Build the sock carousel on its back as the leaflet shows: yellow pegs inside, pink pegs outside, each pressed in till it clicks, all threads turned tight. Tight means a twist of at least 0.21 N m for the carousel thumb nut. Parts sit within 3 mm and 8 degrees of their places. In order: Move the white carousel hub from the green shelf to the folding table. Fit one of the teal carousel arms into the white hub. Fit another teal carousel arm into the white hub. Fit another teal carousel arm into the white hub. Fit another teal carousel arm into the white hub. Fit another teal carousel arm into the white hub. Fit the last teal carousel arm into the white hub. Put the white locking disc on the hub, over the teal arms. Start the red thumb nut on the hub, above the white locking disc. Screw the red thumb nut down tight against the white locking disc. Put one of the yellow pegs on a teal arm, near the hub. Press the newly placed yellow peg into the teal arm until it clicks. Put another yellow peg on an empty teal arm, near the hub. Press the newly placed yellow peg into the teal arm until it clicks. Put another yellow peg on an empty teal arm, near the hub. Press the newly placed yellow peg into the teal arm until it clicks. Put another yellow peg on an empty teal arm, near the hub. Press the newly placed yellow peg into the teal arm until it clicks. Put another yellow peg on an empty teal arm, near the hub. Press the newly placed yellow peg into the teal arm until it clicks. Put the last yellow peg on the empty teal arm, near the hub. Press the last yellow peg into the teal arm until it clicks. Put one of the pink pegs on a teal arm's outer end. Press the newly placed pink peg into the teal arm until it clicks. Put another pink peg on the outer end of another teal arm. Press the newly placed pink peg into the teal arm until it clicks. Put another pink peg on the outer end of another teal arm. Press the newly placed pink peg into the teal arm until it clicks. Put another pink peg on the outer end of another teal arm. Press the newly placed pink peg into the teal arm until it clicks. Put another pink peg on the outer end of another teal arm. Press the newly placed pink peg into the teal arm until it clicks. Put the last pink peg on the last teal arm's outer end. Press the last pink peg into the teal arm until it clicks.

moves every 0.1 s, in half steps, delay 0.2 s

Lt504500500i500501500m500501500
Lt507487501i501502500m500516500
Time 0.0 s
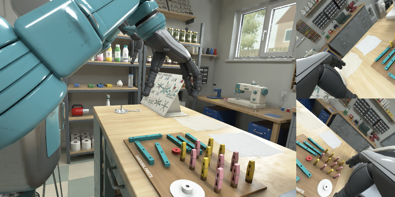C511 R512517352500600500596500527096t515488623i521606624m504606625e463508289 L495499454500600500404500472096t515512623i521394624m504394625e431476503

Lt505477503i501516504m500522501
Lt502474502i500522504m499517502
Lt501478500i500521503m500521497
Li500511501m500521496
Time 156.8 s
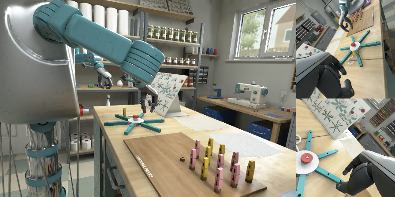C511 R507555448497600498581504558012t516527625i515566625m506543574e493496359 L434543523500600500407500538007t517469607i518438608m506456574e345498557

R587502411500510500500
R587502411500510500500
R587504409500512500500
R585504409500512498500
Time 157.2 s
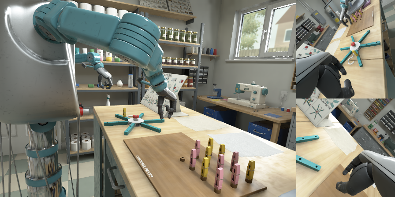C511 R526556429496600498586504552012t516527625i515566625m506543574e488487347 L434543523500600500407500538007t517469607i518438608m506456574e345498557

R587502409500512498500
R587502409500512500500
R587502409500510500500
R581502415498510500500
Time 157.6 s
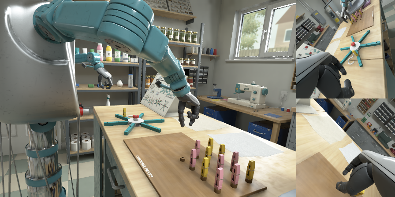C511 R545556409497600499590504544012t516527625i515566625m506543574e485482342 L434543523500600500407500538007t517469607i518438608m506456574e345498557

R550500448
R516500484500502498500
hold
hold
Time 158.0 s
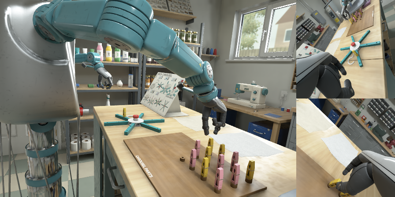C511 R558556395496600499592504539012t516527625i515566625m506543574e486482342 L434543523500600500407500538007t517469607i518438608m506456574e345498557

R500508500
R500516500
R500520500
R500522500
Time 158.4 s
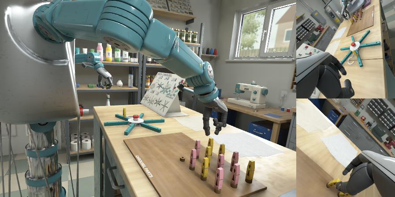C511 R558558395497600499592504539012t516527625i515566625m506543574e486483342 L434543523500600500407500538007t517469607i518438608m506456574e345498557

R500524500
R500522500
R500512500
hold
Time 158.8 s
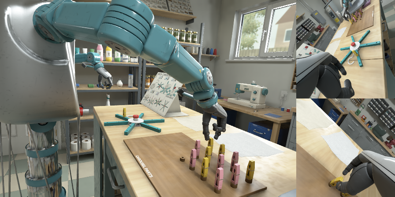C511 R558562395497600499592504539012t516527625i515566625m506543574e486485343 L434543523500600500407500538007t517469607i518438608m506456574e345498557

hold
R498500500500498500500t500505500i501495500
R500500500
Rt499505500i500495500
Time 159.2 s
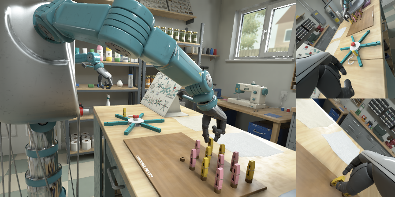C511 R558563395497600499592504539012t516527625i515566625m506543574e486485343 L434543523500600500407500538007t517469607i518438608m506456574e345498557

Rt499505500i500495500
Rt500505500i500495500
Rt500505500i501495500
Rt500501499i500498499
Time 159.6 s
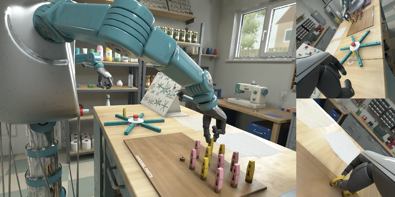C511 R558563395497600499592504539002t515534625i516559626m506543574e486485343 L434543523500600500407500538007t517469607i518438608m506456574e345498557

Rt501507497i501492497m500500499
R500492500t501514495i502487495m500500497
R500478500t502518494i503484494
R500450500500502500500t502517494m500500497
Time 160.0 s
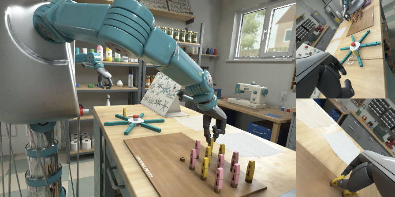C511 R558563395497600499592504539000t515535624i516558625m506544573e486485343 L434543523500600500407500538007t517469607i518438608m506456574e345498557

R498426502500500500500m500500497
R490418518500492500500m500500497
R478424538500482500500i502484494m500500497
R462452566500470500500
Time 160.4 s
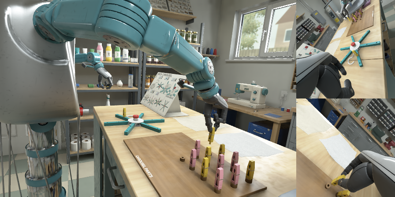C511 R557549396497600499591503541000t515537624i517558625m506544569e485480340 L434543523500600500407500538007t517469607i518438608m506456574e345498557

R451480590500458498500m500500497
R445496602502452498500
R443498604502452500500e522514528
R443500604502452500500t502515495m500500497
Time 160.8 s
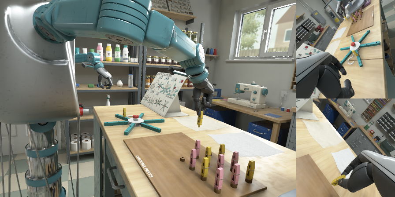C511 R549542411499600498579502561000t515537624i516558625m507544566e485480341 L434543523500600500407500538007t517469607i518438608m506456574e345498557

R443500604502452498500
R443502604504452500500
R443500604504452500500m500501499
R443500604502452500500
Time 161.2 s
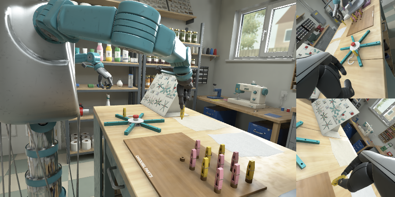C511 R535542437500600499548500588000t515536624i516557625m507544563e492485351 L434543523500600500407500538007t517469607i518438608m506456574e345498557

R443500604502452500500
R443500602502452500500
R445500602504454500500e523520582
R445500602504454500500e521514590
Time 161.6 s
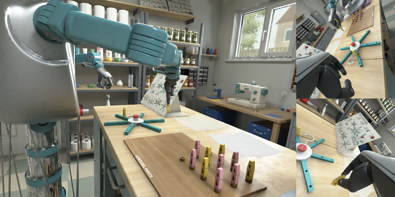C511 R522542459500600501514499599000t515536624i516557625m507545563e498492367 L434543523500600500407500538007t517469607i518438608m506456574e345498557

R447504598502454500500
R455518584502462500500
R464532564502472500500
R480544534502484500500
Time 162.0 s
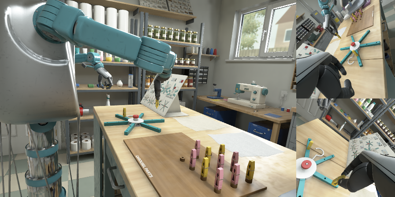C511 R511544480500600503481497598000t515536624i516557625m507545563e501496386 L434543523500600500407500538007t517469607i518438608m506456574e345498557

R492552512
R500556502
R500552500500500500500
R500532500
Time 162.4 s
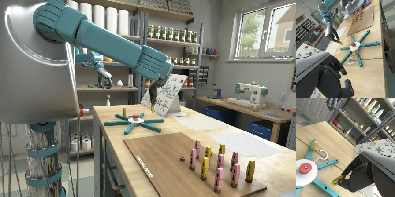C511 R508555484499600503474497596000t515536624i516557625m507545563e499501392 L434543523500600500407500538007t517469607i518438608m506456574e345498557

hold
hold
hold
hold
R502506498
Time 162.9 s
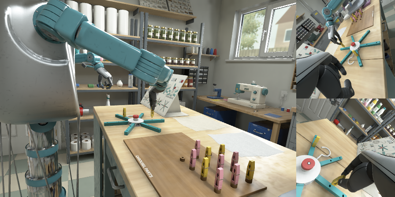C511 R508559485499600503474497596000t515536624i516557625m507545563e498503393 L434543523500600500407500538007t517469607i518438608m506456574e345498557

R502514496502498502500
R500516496
R500512498
R500510500
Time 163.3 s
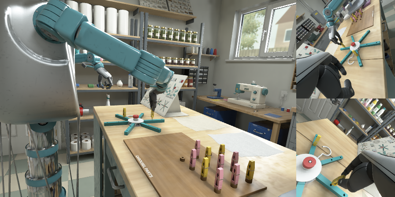C511 R509561484498600504473496596000t515536624i516557625m507545563e498505392 L434543523500600500407500538007t517469607i518438608m506456574e345498557

R500512500
R500516500
R500518500
hold
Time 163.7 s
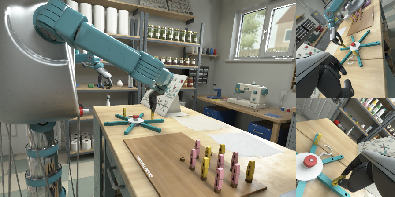C511 R509563484498600504473495596000t515536624i516557625m507545563e497505393 L434543523500600500407500538007t517469607i518438608m506456574e345498557

hold
hold
R500514498
R500518498
R498520498
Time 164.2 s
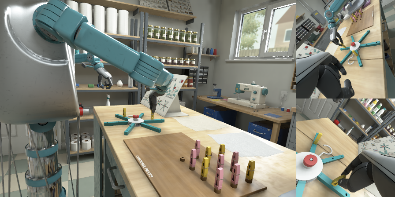C511 R509563484498600505473495596000t515536624i516557625m507545563e497506393 L434543523500600500407500538007t517469607i518438608m506456574e345498557

R498520496
R500512498
R500508498
hold
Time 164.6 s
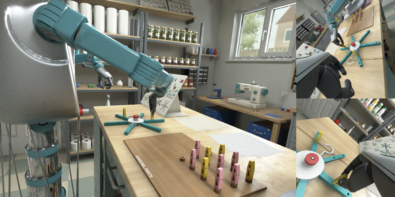C511 R509565484498600505473495596000t515536624i516557625m507545563e497507393 L434543523500600500407500538007t517469607i518438608m506456574e345498557

Rt504515495
Rt503512496i502488495
R500504498t501504499i501496499
R500502498t499500500i500501500
Rt500499500i500501500
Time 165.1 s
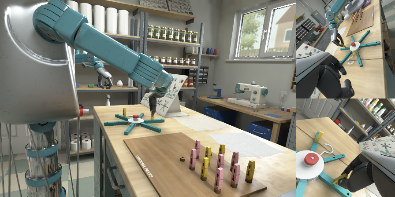C511 R509565484498600505473495596000t515536624i516558625m507545563e497507393 L434543523500600500407500538007t517469607i518438608m506456574e345498557

Rt500498500i500501500
Rt500497500i500502500
R500496500498500500500t500494500i499505500m500500502
R498476502492500498500t500494500i499507500
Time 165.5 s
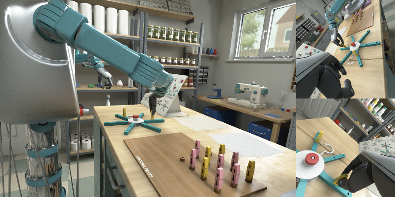C511 R509565484498600504473496596003t515534624i516560625m507545563e497507393 L434543523500600500407500538007t517469607i518438608m506456574e345498557

R498458504486500494500i499505500m500499507
R500460496m500499504
R504474486496500498500m500499507
R506488480t501499500m499500505
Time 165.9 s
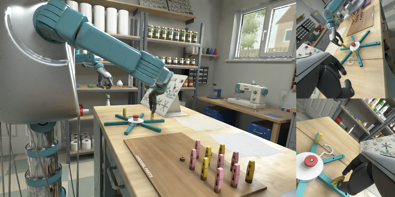C511 R508560484501600498473502596012t514528624i515566626m507544567e499502394 L434543523500600500407500538007t517469607i518438608m506456574e345498557

R506500482m499500505e504490484
R504508488
R500512496
R500514500
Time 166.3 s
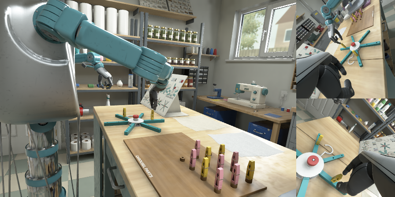C511 R510558480501600497473503596013t515527624i515567626m506543573e499501391 L434543523500600500407500538007t517469607i518438608m506456574e345498557

R500516500
R500520498
R500524496
hold
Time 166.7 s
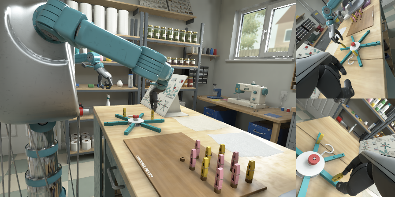C511 R510559481501600498473502596012t515527624i515565625m506543574e499501391 L434543523500600500407500538007t517469607i518438608m506456574e345498557

hold
R500516496i500502501
Ri500503501
hold
R500504494
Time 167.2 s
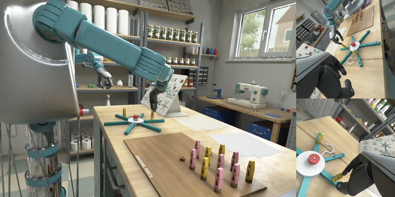C511 R510560481501600499473502596012t515527624i515565625m506543574e499502391 L434543523500600500407500538007t517469607i518438608m506456574e345498557

R504490490496502500500i499504501
R514476464496514500500
R526466434498528500500i499500500
R533476408500536500500i500498499
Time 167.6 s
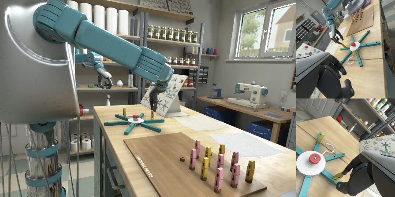C511 R510558479501600497475503597013t515527624i515568626m506543574e499500388 L434543523500600500407500538007t517469607i518438608m506456574e345498557

R539492396500542500500
R543502392500544500500
R541504392500544500500
R541504392500544500500
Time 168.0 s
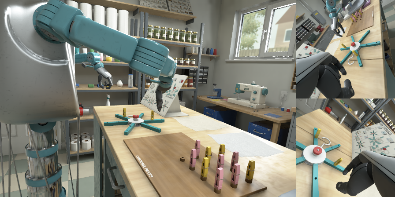C511 R518555459500600496503504600013t515527624i515566625m506544574e497495366 L434543523500600500407500538007t517469607i518438608m506456574e345498557

R541504392500542502500
R541504392500542502500
R543504392500544500500
R541504392498544500500
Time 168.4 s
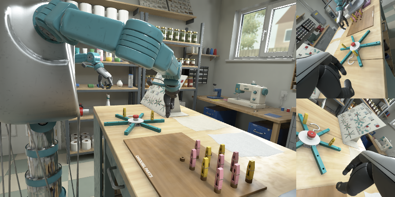C511 R527555435499600497535503594013t515527624i515566625m506544574e490488349 L434543523500600500407500538007t517469607i518438608m506456574e345498557

R541502392498544500500
R541502392500544500500
R543504392500544500500
R541504392500544500500
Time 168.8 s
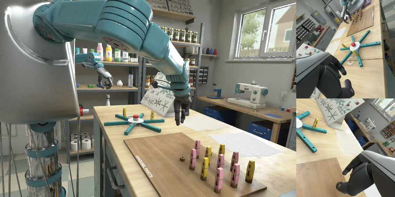C511 R535556415498600497561504579013t515527624i515566625m506544574e484481340 L434543523500600500407500538007t517469607i518438608m506456574e345498557

R541504392498544500500
R543502392498544500500
R539502398500540500500
R524502436500524498500
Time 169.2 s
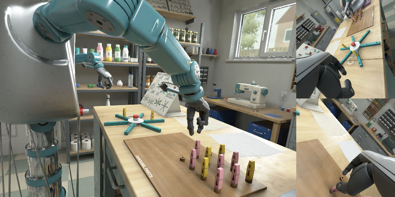C511 R545556388497600498585504552013t515527624i515566625m506544574e478473334 L434543523500600500407500538007t517469607i518438608m506456574e345498557

R508502478
R502500498498502500500
hold
hold
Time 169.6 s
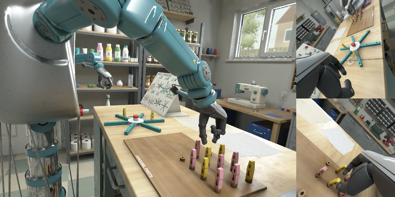C511 R550557377497600499592503538013t515527624i515566625m506544574e477472333 L434543523500600500407500538007t517469607i518438608m506456574e345498557

R500508502500498500500
R500518502
R500530500
R500534500
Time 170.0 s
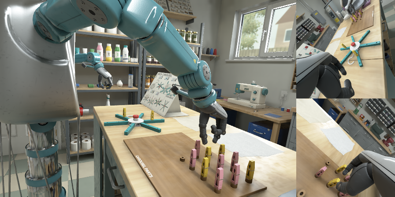C511 R550558377497600498592504539013t515527624i515566625m506544574e478473333 L434543523500600500407500538007t517469607i518438608m506456574e345498557

R500524500
hold
hold
hold
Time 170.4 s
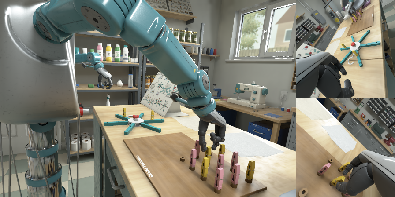C511 R550563377497600498592504539013t515527624i515566625m506544574e479475334 L434543523500600500407500538007t517469607i518438608m506456574e345498557

R500500500500498500500t500504500i500497500
hold
Rt500504500i500497500
Rt500504500i500496500
hold
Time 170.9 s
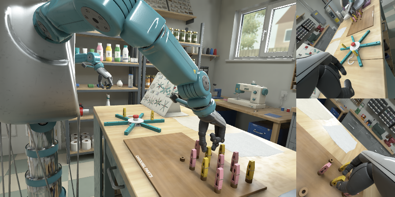C511 R550563377497600498592504540008t515530624i515564625m506543574e479475334 L434543523500600500407500538007t517469607i518438608m506456574e345498557

Rt500504500i500496500
Rt499504500i500496500
Ri500496500
R500492500500502500500t500501499i500498499
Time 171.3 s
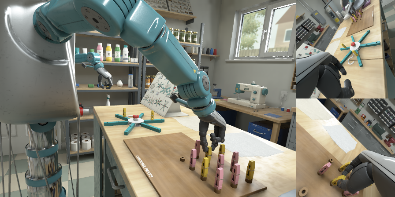C511 R550563377497600498592504540003t516534624i516560625m506543574e479475334 L434543523500600500407500538007t517469607i518438608m506456574e345498557

R500478500t501508497i501492497m500500498
R500448502t502514495i502487495m500500497
R498422504t502516494i502486494
R488416522500496500500m500500497e478474482
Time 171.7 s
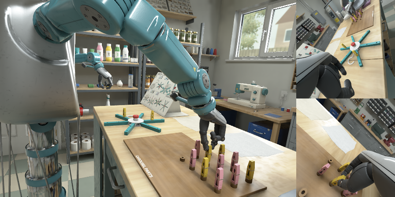C511 R550560377497600498592504539001t515535624i516558625m506544573e478472333 L434543523500600500407500538007t517469607i518438608m506456574e345498557

R476426544502494500500t502515495m500500497
R461454572502490498500m500500497
R449482594500486498500m500500497
R443496608502486498500
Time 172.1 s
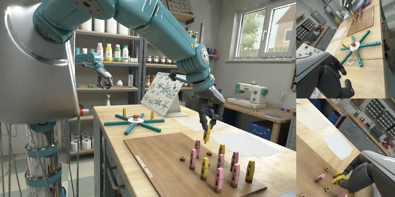C511 R547545382497600499591503541000t515536623i516558624m506544570e474468331 L434543523500600500407500538007t517469607i518438608m506456574e345498557

R441500610502486498500m500500497
R441500610502484500500
R441500608502484500500m500500497
R441500608502486498500
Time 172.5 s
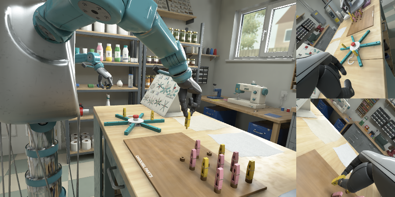C511 R534542407500600499586501551000t515536624i516558624m506544566e479473335 L434543523500600500407500538007t517469607i518438608m506456574e345498557

R441502610502486498500m500501498
R441500610502484498500
R441500608502484498500e545550574
R441500608502486498500e543550582
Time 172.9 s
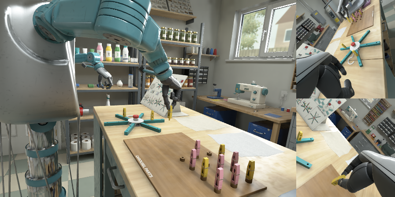C511 R521542430501600500580499560000t515536624i516558624m506545564e488485346 L434543523500600500407500538007t517469607i518438608m506456574e345498557

R443502604502486498500
R449516590502488500500
R461530572502490498500
R476544542
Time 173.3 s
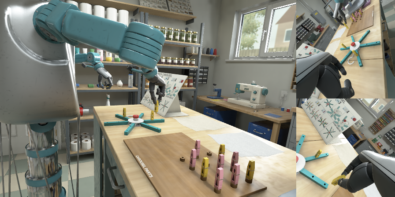C511 R508543453502600502573497569000t515536624i516558624m506545563e496496364 L434543523500600500407500538007t517469607i518438608m506456574e345498557

R490554516
R498558502
R500554500
R500534500500498500500
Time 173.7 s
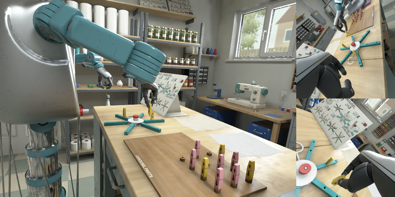C511 R504553461503600502571496571000t515536624i516558624m506545563e495503370 L434543523500600500407500538007t517469607i518438608m506456574e345498557

R500512500
hold
hold
R500506500500498500500
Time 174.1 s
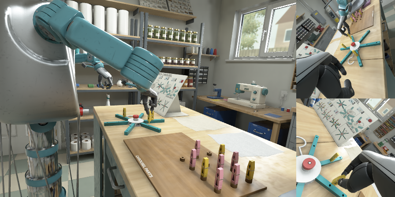C511 R504559461503600502570496571000t515536624i516558624m506545563e494505369 L434543523500600500407500538007t517469607i518438608m506456574e345498557

R500514498498494502500
R498516498
R500512500
R500512500
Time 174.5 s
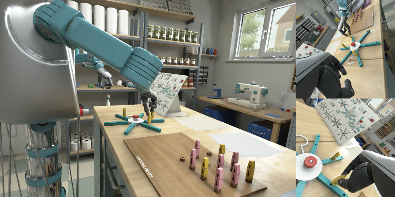C511 R504561461502600501568498573000t515536624i516558624m506545563e494505369 L434543523500600500407500538007t517469607i518438608m506456574e345498557

R500514500
R500516500
R500518498
R498514498498500500500
